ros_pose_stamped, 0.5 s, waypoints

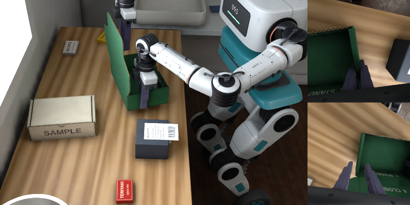R 528 -144 159, 5 5 -100, -4 100 5, 36. L 521 101 53, 5 0 -100, -3 100 0, 9. Base. Camera 829 1149 1024, -24 -71 -66, -96 29 3
right_pose: {position: {x: 0.5277, y: -0.1435, z: 0.1594}, orientation: {x: -0.020, y: 0.999, z: 0.026, w: 0.026}}
right_gripper: {position: 0.0363}
left_pose: {position: {x: 0.5214, y: 0.1010, z: 0.0526}, orientation: {x: -0.015, y: 1.000, z: 0.002, w: 0.026}}
left_gripper: {position: 0.0090}
base: {forward: 0.0000, left: 0.0000, turn_left: 0.000}

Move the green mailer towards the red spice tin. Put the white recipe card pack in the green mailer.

right_pose: {position: {x: 0.5279, y: -0.1435, z: 0.1592}, orientation: {x: -0.020, y: 0.999, z: 0.026, w: 0.026}}
left_pose: {position: {x: 0.5596, y: 0.1178, z: 0.0198}, orientation: {x: -0.003, y: 1.000, z: -0.002, w: 0.027}}
left_gripper: {position: 0.0004}
base: {forward: 0.0001, left: 0.0000, turn_left: 0.000}
